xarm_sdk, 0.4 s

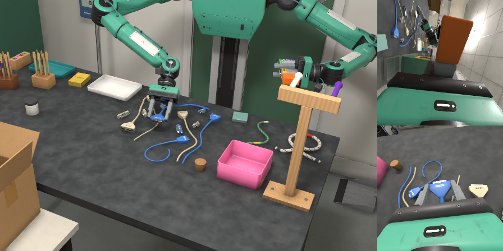R 712 -142 76, 83 1 -56, 2 -100 0, 54. L 513 258 236, 17 -98 0, 0 0 100, 26. Camera 2146 280 1003, -82 -17 -54, -23 97 4
right.set_servo_cartesian([711.7, -141.5, 75.7, -179.9, -55.6, 1.0])
right.set_gripper_position(417)
left.set_servo_cartesian([512.6, 257.7, 236.2, 89.7, -0.2, 10.0])
left.set_gripper_position(199)

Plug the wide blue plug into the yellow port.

right.set_servo_cartesian([695.0, -108.6, 163.9, -180.3, -55.1, 11.5])
right.set_gripper_position(341)
left.set_servo_cartesian([512.6, 257.7, 236.2, 89.8, -0.2, 10.0])
left.set_gripper_position(7)
